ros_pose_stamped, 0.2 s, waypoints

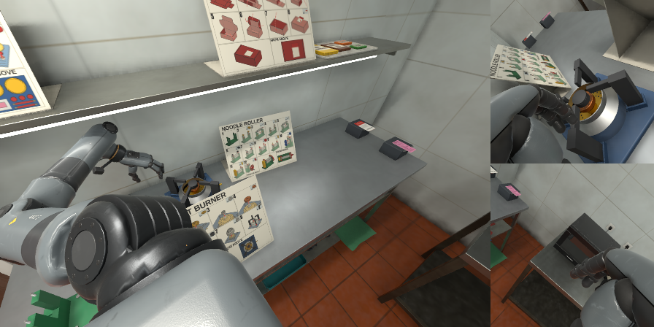R 510 -330 586, 0 0 -100, 100 0 0, 96, tips 17 -13 122, 29 106 123, 6 107 125, -18 107 121. L 83 725 203, 2 6 -100, -96 27 -1, 69, tips 17 -4 123, 27 -90 125, 6 -90 124, -13 -41 66. Base. Head 54 43. Camera 98 68 768, 43 60 -68, 81 -58 0
right_pose: {position: {x: 0.5105, y: -0.3299, z: 0.5861}, orientation: {x: -0.707, y: -0.707, z: 0.000, w: 0.000}}
right_gripper: {position: 0.0960}
right_thumb: {thumb_x: 0.0168, thumb_y: -0.0127, thumb_z: 0.1219}
right_index: {index_x: 0.0291, index_y: 0.1060, index_z: 0.1235}
right_middle: {middle_x: 0.0056, middle_y: 0.1070, middle_z: 0.1246}
right_ring: {ring_x: -0.0180, ring_y: 0.1068, ring_z: 0.1211}
left_pose: {position: {x: 0.0834, y: 0.7245, z: 0.2030}, orientation: {x: -0.603, y: 0.797, z: 0.016, w: 0.028}}
left_gripper: {position: 0.0694}
left_thumb: {thumb_x: 0.0168, thumb_y: -0.0037, thumb_z: 0.1235}
left_index: {index_x: 0.0275, index_y: -0.0896, index_z: 0.1248}
left_middle: {middle_x: 0.0056, middle_y: -0.0897, middle_z: 0.1242}
left_ring: {ring_x: -0.0131, ring_y: -0.0406, ring_z: 0.0663}
base: {forward: 0.0000, left: 0.0000, turn_left: 0.000}
head: {pan: 0.951, tilt: 0.749}

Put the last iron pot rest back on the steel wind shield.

right_pose: {position: {x: 0.5105, y: -0.3300, z: 0.5861}, orientation: {x: -0.707, y: -0.707, z: 0.000, w: 0.000}}
left_pose: {position: {x: 0.0385, y: 0.7209, z: 0.2057}, orientation: {x: -0.640, y: 0.768, z: 0.010, w: 0.011}}
left_gripper: {position: 0.0700}
left_thumb: {thumb_x: 0.0168, thumb_y: -0.0036, thumb_z: 0.1232}
left_index: {index_x: 0.0271, index_y: -0.0898, index_z: 0.1247}
left_middle: {middle_x: 0.0056, middle_y: -0.0900, middle_z: 0.1241}
left_ring: {ring_x: -0.0133, ring_y: -0.0406, ring_z: 0.0656}
base: {forward: 0.0000, left: 0.0001, turn_left: 0.000}
